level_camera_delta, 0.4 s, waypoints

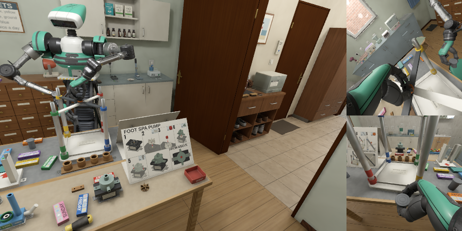R -698 675 1187, 55 82 17, 28 0 -96, 21, tips 15 26 124, 24 62 126, 6 63 125, -10 43 56, -22 42 51. L -536 414 997, 0 100 0, 94 0 35, 21, tips 16 -29 124, 23 -64 125, 7 -66 125, -10 -43 56, -22 -42 51. Base. Camera 772, 4 44 90, 100 -8 0

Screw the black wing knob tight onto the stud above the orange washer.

R500500500500500500485t502514497i499492498m500494498r500500500l500500500 L499500501501595500485t502478493i499512496m499509496r500500500l501500500 B500500500
